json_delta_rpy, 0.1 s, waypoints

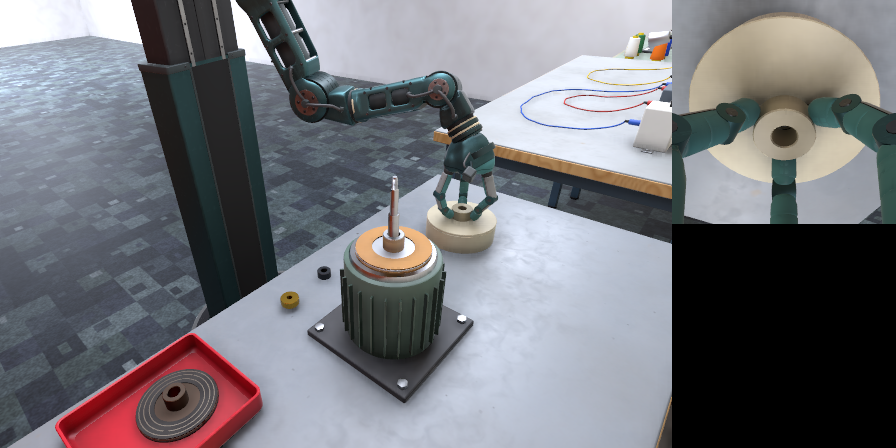R 541 82 783, 0 0 -100, -98 17 0, 37, tips 0 -27 153, 24 14 153, -23 13 153. Base. Camera 774 -670 1224, -51 68 -53, 82 57 -5

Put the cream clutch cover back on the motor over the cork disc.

{"arm": {"position": {"x": 0.0, "y": 0.0, "z": 0.4}, "grip": 0.14, "thumb": {"thumb_x": 0.0, "thumb_y": 12.2, "thumb_z": -5.4}, "index": {"index_x": -15.6, "index_y": -9.3, "index_z": -7.8}, "middle": {"middle_x": 19.2, "middle_y": -11.0, "middle_z": -8.9}}, "base": {"forward": -0.1, "left": 0.0, "turn_left": 0.0}}
